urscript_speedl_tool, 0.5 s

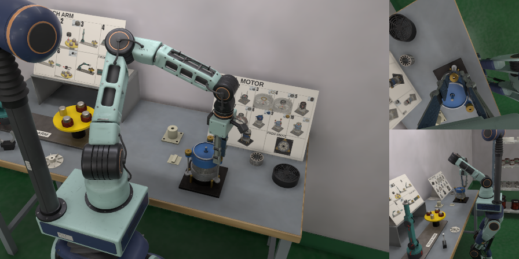R 117 881 955, 0 100 0, -45 1 -89, 34. Base. Camera 1057, 2 63 78, 100 -3 0

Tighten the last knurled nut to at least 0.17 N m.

speedl(in_tool([0.000, 0.000, 0.001, 0.00, 0.00, -2.09]), a=5)
rq_move(193)
set_base([0.000, 0.000, 0.000])
